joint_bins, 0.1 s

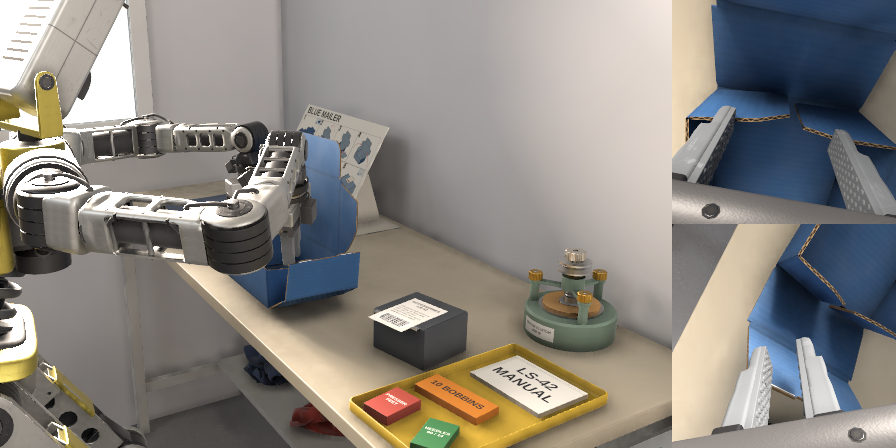R joints 88 48 -78 108 -86 86 -81, 440 -146 143, 11 23 -97, 61 75 24, 20. L joints 83 38 -80 95 85 -95 -33, 471 160 87, 1 -1 -100, 100 0 1, 72. Torso joints 337. Base. Camera -1 -1355 612, 38 87 -31, 92 -40 0

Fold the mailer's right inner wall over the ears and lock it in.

120 149 132 136 124 114 101 47 128 128 128 128 128 128 128 167 128 128 128 128
